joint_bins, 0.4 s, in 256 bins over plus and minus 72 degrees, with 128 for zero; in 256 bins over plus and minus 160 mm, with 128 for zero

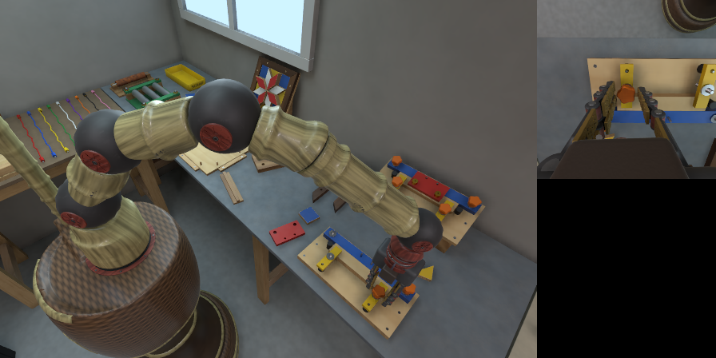R joints 56 36 25 66 1 52 125, 427 -590 86, 1 0 -100, 3 100 0, 39. Torso joints 249. Base. Camera 3 -594 820, 51 48 -71, 68 -74 -1

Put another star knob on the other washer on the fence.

128 125 126 128 128 133 128 75 128 128 128 128
